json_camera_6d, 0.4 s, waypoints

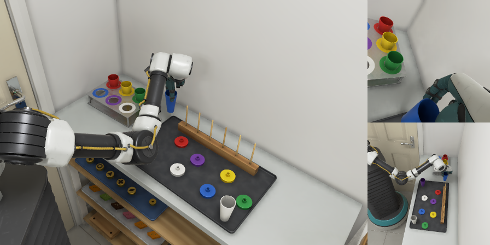R -49 -109 1306, -5 74 68, -14 -67 72, 39, tips 15 20 124, 24 74 125, 7 74 125, -10 40 62, -21 40 56. Base. Camera 1815, 5 -74 -67
{"arm": {"position": [-0.049, -0.109, 1.306], "rotation": [-0.988, 0.065, -0.137, -0.145, -0.674, 0.724], "gripper": 0.039, "thumb": [0.015, 0.020, 0.124], "index": [0.024, 0.074, 0.125], "middle": [0.007, 0.074, 0.125], "ring": [-0.010, 0.040, 0.062], "little": [-0.021, 0.040, 0.056]}, "base": [0.000, 0.000, 0.000]}

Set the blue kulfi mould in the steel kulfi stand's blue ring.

{"arm": {"position": [-0.130, -0.167, 1.299], "rotation": [-0.977, 0.105, -0.187, -0.209, -0.666, 0.716], "gripper": 0.023, "thumb": [0.015, 0.030, 0.123], "index": [0.023, 0.067, 0.124], "middle": [0.007, 0.069, 0.124], "ring": [-0.010, 0.041, 0.058], "little": [-0.021, 0.040, 0.054]}, "base": [0.000, 0.000, 0.000]}
